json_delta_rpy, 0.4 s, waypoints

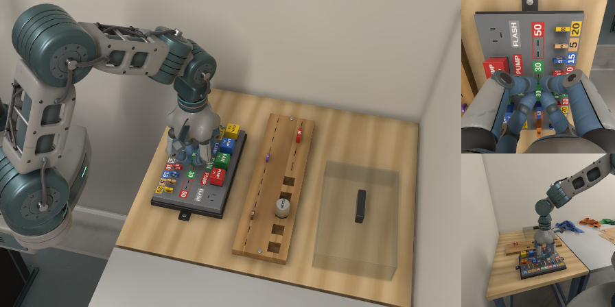R 402 180 867, -2 0 -100, -70 71 2, 9, tips 0 -14 156, 15 0 156, 0 14 156, -14 0 156. Base. Camera 675 -619 1833, -15 64 -75, 97 24 1

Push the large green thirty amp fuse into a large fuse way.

{"arm": {"position": {"x": -0.4, "y": -0.5, "z": -8.6}, "rotation": {"roll": 0.0, "pitch": 0.1, "yaw": 0.0}, "grip": 0.00, "thumb": {"thumb_x": 0.0, "thumb_y": 32.2, "thumb_z": -24.3}, "index": {"index_x": -45.3, "index_y": 0.0, "index_z": -41.5}, "middle": {"middle_x": 0.0, "middle_y": -46.2, "middle_z": -43.7}, "ring": {"ring_x": 44.0, "ring_y": 0.0, "ring_z": -39.5}}, "base": {"forward": 0.1, "left": 0.0, "turn_left": 0.0}}
